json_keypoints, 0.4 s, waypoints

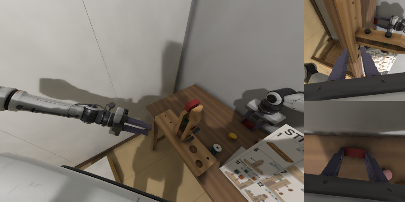R 602 -448 25, 16 -21 -96, -77 -64 1, 53. L 371 103 102, 19 -88 -44, 35 -36 86, 33. Base. Head 15 47. Camera 147 21 561, 66 18 -73, 26 -97 0
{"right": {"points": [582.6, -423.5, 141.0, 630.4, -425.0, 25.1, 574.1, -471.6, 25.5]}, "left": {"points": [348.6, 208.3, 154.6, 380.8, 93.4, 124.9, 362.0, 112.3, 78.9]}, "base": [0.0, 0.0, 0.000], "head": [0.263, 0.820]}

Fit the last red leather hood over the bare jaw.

{"right": {"points": [581.6, -422.9, 154.5, 625.4, -427.3, 38.5, 576.7, -467.5, 38.8]}, "left": {"points": [348.7, 208.4, 154.4, 381.0, 93.6, 124.7, 362.1, 112.5, 78.7]}, "head": [0.262, 0.820]}
